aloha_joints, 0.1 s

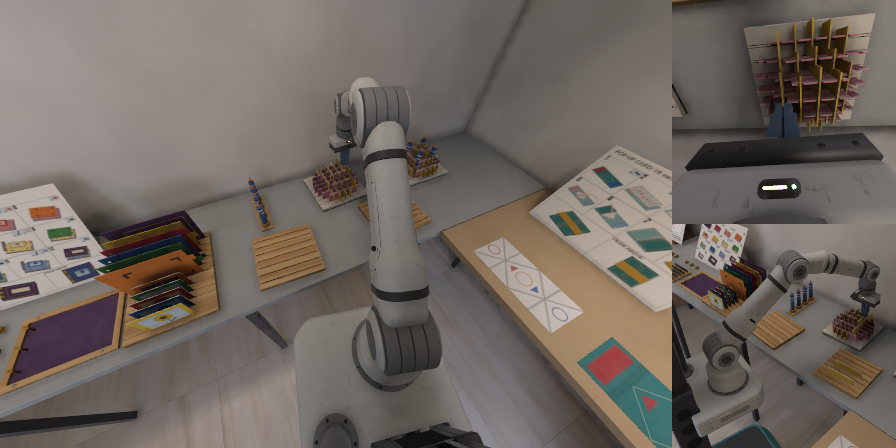R joints 4 47 70 0 63 -20, 725 -43 914, 0 0 -100, -28 96 0, 1. Torso joints 458. Camera -3 136 1482, 60 -12 -79, -19 -98 0
[0.063, 0.821, 1.224, -0.004, 1.093, -0.347, 0.01, 0.458]

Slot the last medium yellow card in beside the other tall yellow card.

[0.063, 0.838, 1.235, -0.004, 1.065, -0.347, 0.00, 0.458]
